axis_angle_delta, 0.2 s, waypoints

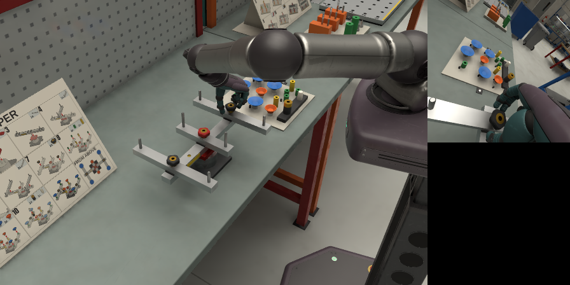R 498 -73 124, 1 1 -100, -53 -85 -1, 41, tips 15 19 125, 24 75 125, 6 75 125, -10 41 65, -22 39 59. Base. Camera 165 952 909, 27 -71 -65, -94 -35 0

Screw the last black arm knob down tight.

position: 0.0 0.0 0.1; rotation: -0.01 0.00 1.00 38.8; gripper: 4.1; thumb: 0.0 0.0 0.0; index: 0.0 0.1 0.0; middle: 0.0 0.0 0.0; ring: 0.0 0.0 0.0; little: 0.0 0.0 0.1
base: 0.0 0.0 0.0
